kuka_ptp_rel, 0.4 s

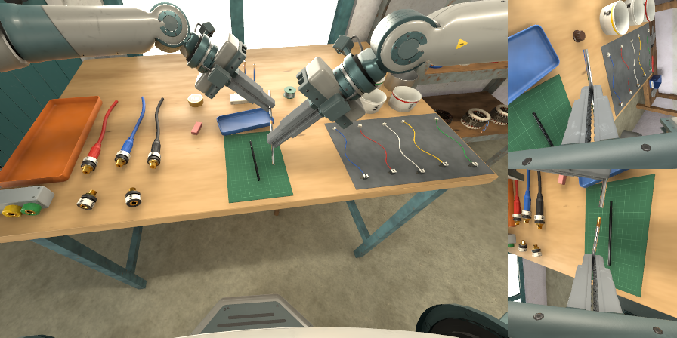R joints 116 51 -111 131 -69 40 75, 471 -73 109, 5 64 -76, -6 -76 -64, 4. L joints 101 30 -101 100 130 -40 47, 595 -70 108, -6 -76 -64, -5 -64 76, 5. Torso joints 534. Camera 130 -6 452, 61 -4 -79, -6 -100 0

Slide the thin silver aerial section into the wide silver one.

R: PTP_REL {A1 -0.58, A2 -0.34, A3 0.42, A4 -1.58, A5 1.17, A6 0.54, A7 -0.94}
R: GRIP(0.0)
L: GRIP(0.2)
